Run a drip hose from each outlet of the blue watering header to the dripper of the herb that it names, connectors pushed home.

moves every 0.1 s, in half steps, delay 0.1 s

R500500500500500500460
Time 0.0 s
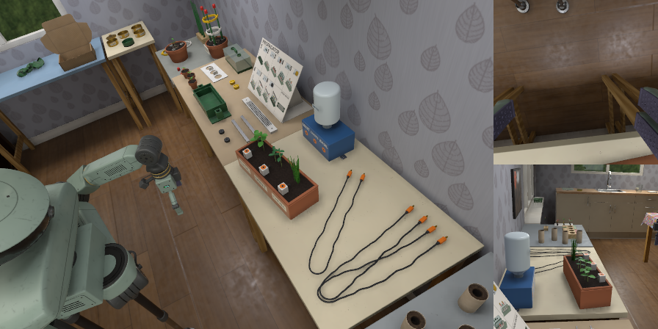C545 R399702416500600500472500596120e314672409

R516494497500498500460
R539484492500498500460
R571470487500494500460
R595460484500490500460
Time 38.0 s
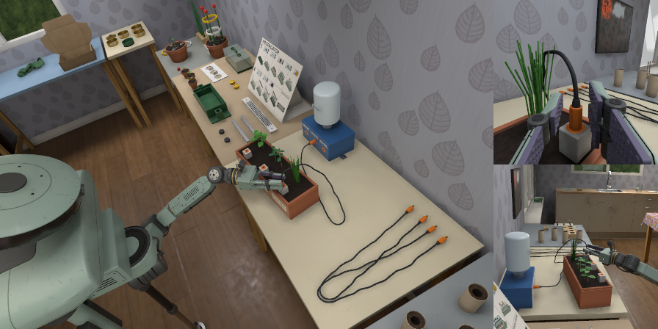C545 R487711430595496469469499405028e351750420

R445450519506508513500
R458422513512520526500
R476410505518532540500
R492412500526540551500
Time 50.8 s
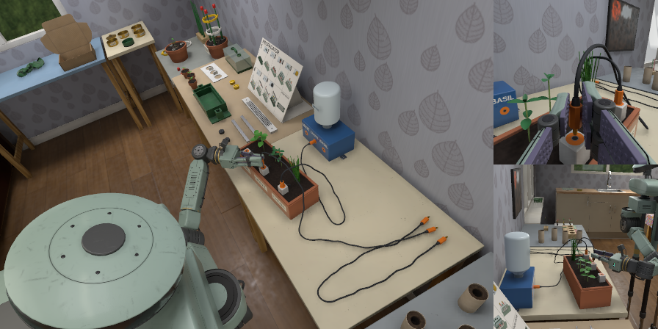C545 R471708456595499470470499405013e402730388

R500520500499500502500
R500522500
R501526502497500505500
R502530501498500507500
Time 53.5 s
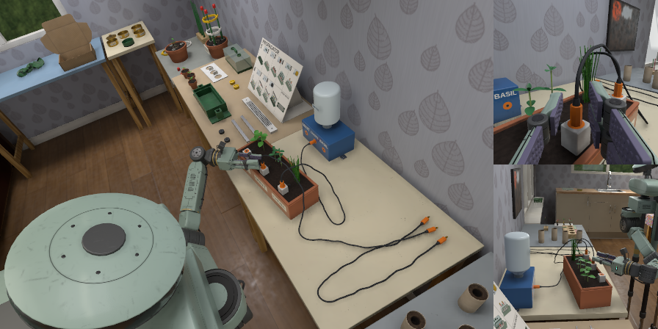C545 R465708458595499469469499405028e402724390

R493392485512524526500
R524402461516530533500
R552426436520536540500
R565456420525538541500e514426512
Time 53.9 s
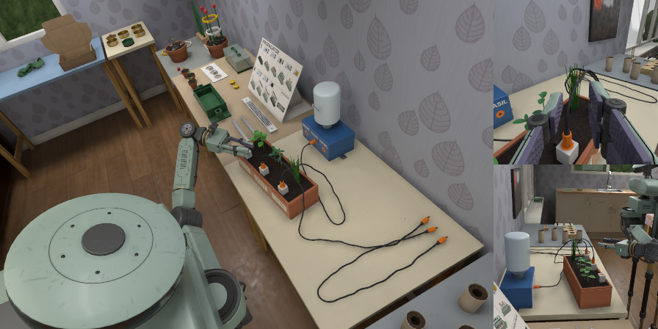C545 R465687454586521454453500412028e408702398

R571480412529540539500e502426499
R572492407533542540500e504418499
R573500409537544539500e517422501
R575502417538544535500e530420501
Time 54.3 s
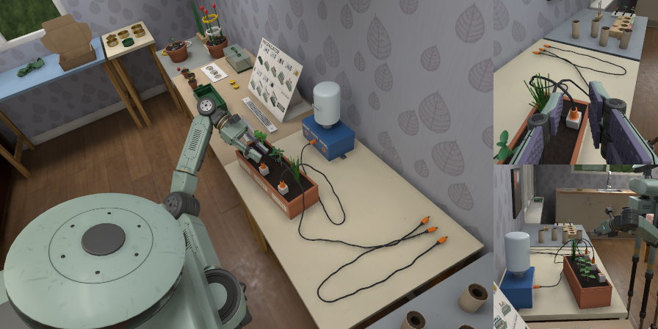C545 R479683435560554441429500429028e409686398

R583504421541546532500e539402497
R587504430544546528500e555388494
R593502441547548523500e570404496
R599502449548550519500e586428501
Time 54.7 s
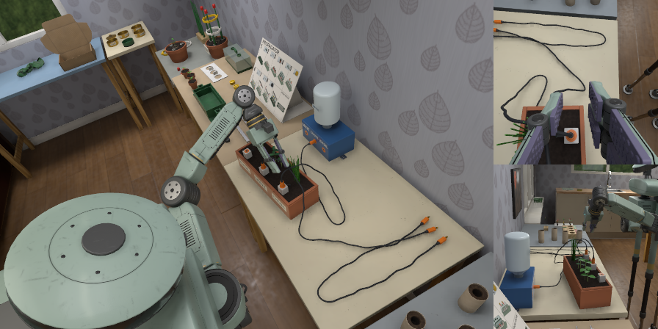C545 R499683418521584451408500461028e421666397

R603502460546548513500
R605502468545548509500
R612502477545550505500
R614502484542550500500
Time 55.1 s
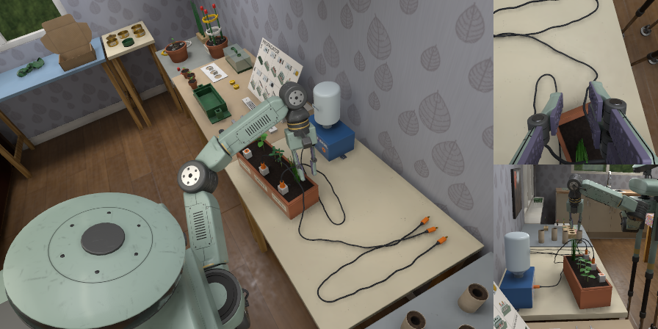C545 R518684411502596473400500492028e441657397

R616504490536552495500
R620510491531552493500
R621520486521552494500
R618528481509552495500
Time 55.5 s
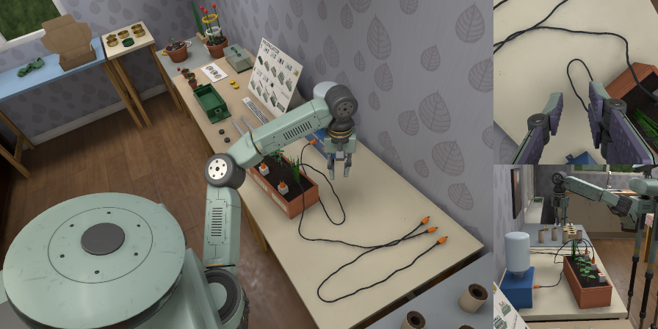C545 R543685408499600498404500529028e463655395

R614540478501552498500
R613550474499550498500
R605560468499548498500
R602568463499548498500
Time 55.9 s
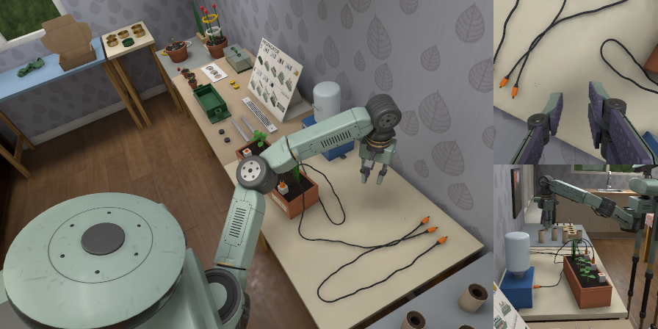C545 R566693403499600500422499562028e484662391

R595578463499544498500
R592586460499544498500
R586588459499540498500
R584588460499536498500
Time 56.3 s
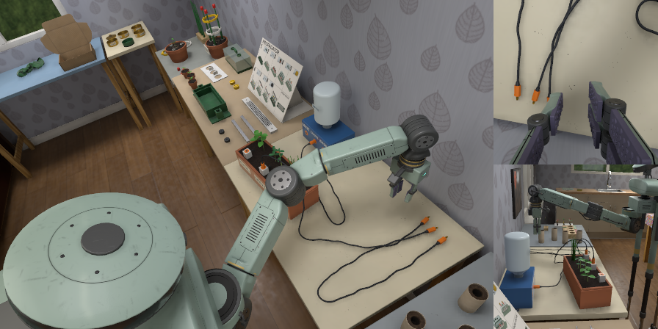C545 R586709394499600500446500584028e501671384

R580588461499532498500
R569584466499528498500
R547574477499518498500
R528562487499510498500
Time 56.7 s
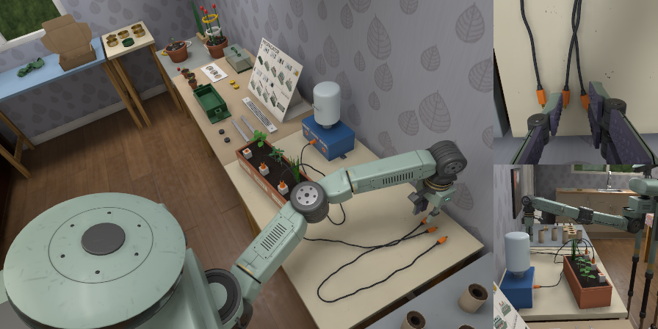C545 R601726386499600500466500594028e514680375

R511536497
hold
R499502502
R498502501500500500500
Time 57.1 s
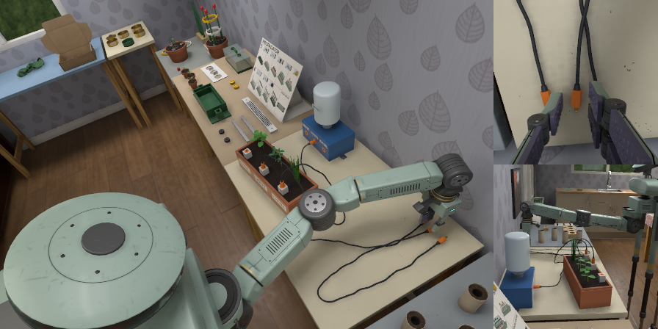C545 R604732385500600500468500595028e515682375

hold
R500500500
R502512499500502500500
R505536494500504500500
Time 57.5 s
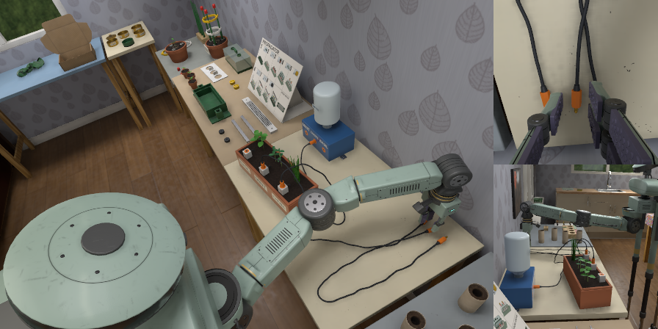C545 R603732385500600500469500595028e515683375

R505552494500504500500
R503552497
R500538500
R500526500
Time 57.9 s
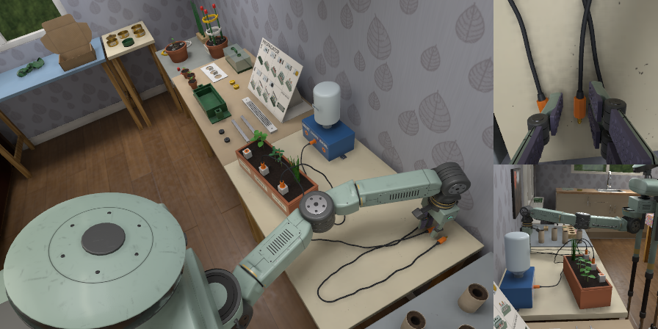C545 R604742385500600500471500596028e515687376

R500514500
hold
hold
R500502500500502500472
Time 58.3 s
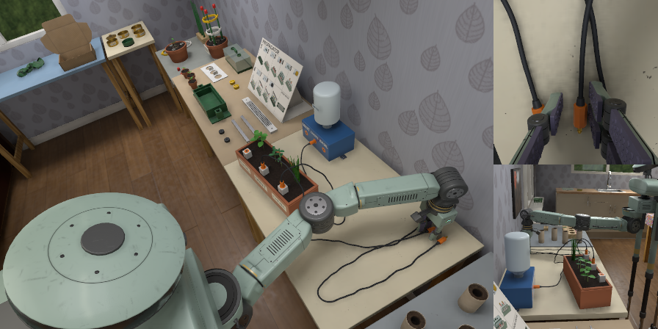C545 R604744385500600500471500596028e515688376

hold
R500502500
hold
hold
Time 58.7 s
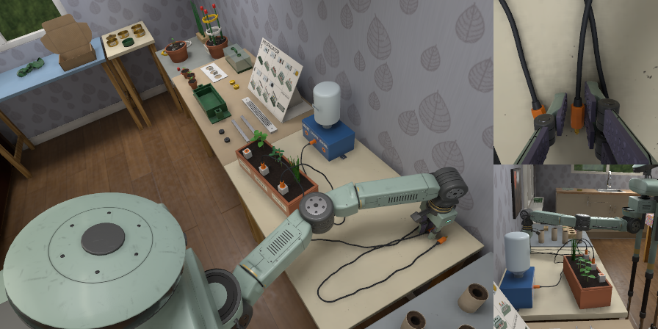C545 R604745385500600500472500596014e514688376

hold
hold
hold
hold
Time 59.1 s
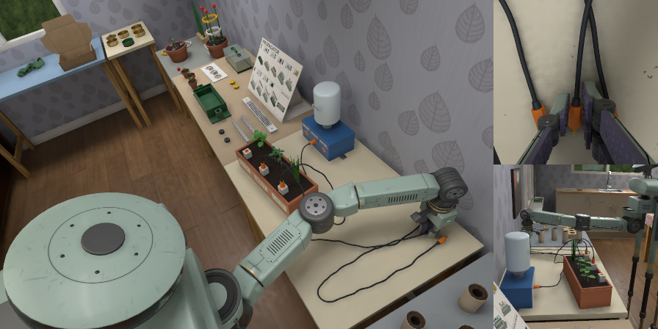C545 R604745385500600500472500596013e514688376

hold
R500470500
R496438501
R474410512502498499500
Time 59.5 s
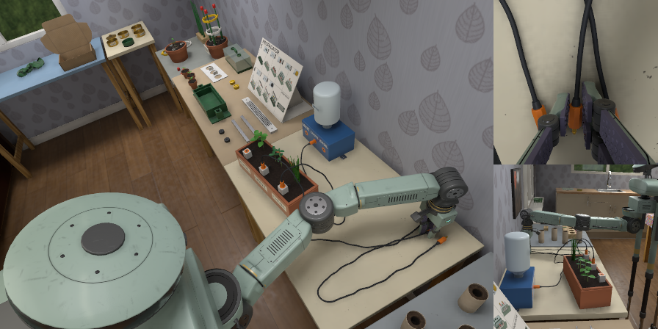C545 R604741385500600500472500596013e514685375

R447408526502496501500
R419416541503496503500
R401432547505496503500
R397448548505496503500
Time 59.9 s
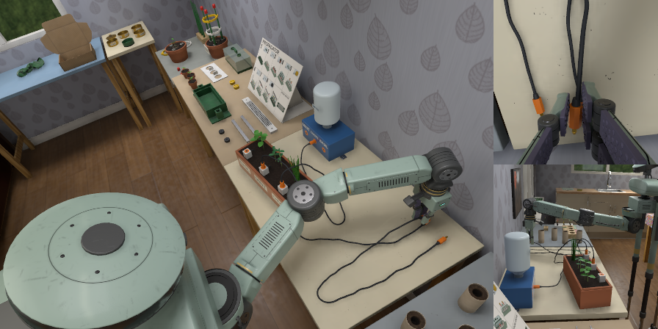C545 R592723391500600503469497595013e501676386

R401456547504496505500
R420466539504496505500
R442476528e447476518
R467490516501498502500
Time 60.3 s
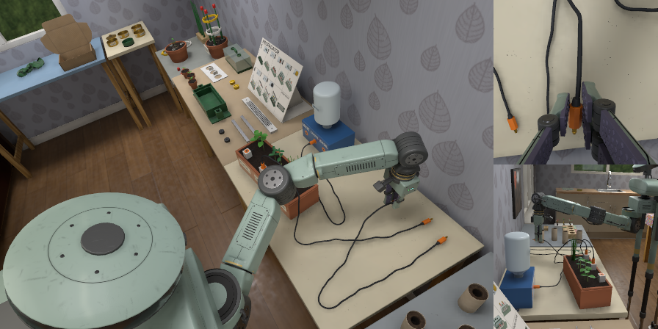C545 R574715399498600506467493594013e485670394

R487498506
hold
hold
hold
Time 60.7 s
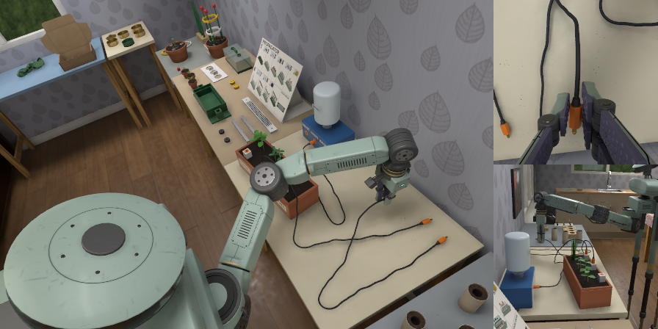C545 R571714401497600506466493594013e484669394

B500503500
B502509500
B504516500
R501500502500500500500 B505522500
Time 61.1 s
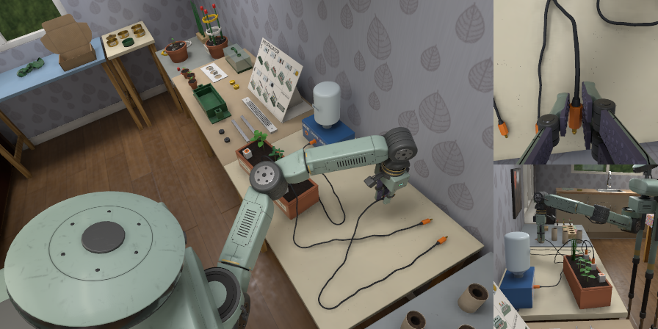C545 R571714404498600507466493594013e483669397

R501500502 B506527500
B507531500
B509535500
B509539500
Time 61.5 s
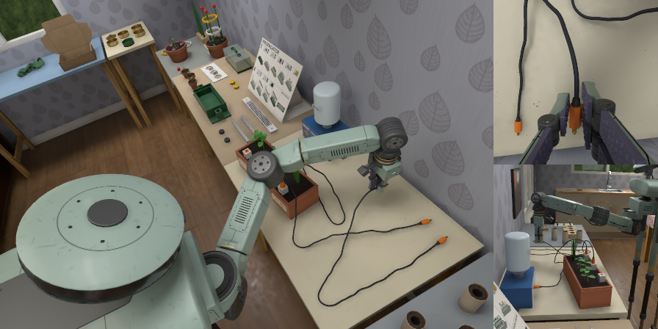C545 R568714417497600507466493594013e481669410

B510542499
B510543499
B510543500
B510542500
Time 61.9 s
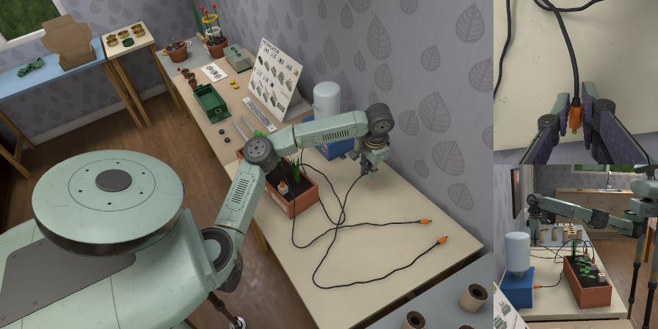C545 R565714437497600507467493594013e478669428

B510541500
B509539500
B508535500
B507530500
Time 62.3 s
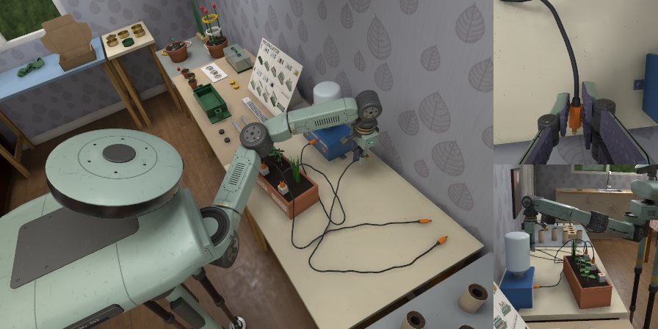C545 R562714451497600506467493594013e475669444

B506525500
B504520500
B503513500
B502507500
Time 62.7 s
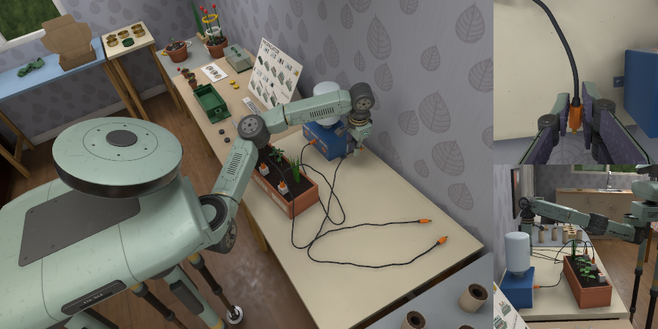C545 R561714460498600506467493594013e474669453

hold
hold
hold
hold
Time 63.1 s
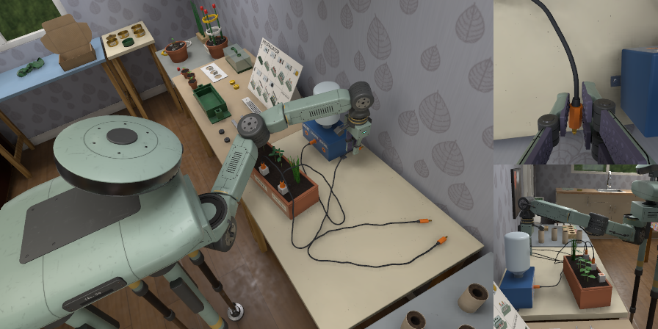C545 R561714460497600507467493594013e474669454

hold
R476488511
R447478526502498501500
R415472544504496501500
